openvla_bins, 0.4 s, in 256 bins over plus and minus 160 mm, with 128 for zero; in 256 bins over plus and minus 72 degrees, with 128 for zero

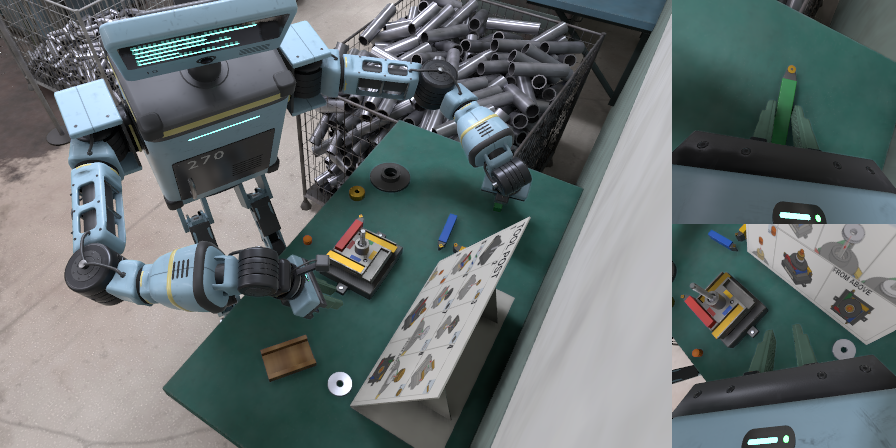R -7 148 992, 61 31 73, 36 71 -61, 25. L 456 -86 1346, 22 12 97, 93 27 -25, 23. Base. Camera 1003, -1 -64 -76

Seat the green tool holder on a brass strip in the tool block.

128 128 128 128 128 128 59 128 124 123 128 128 128 0 128 128 128
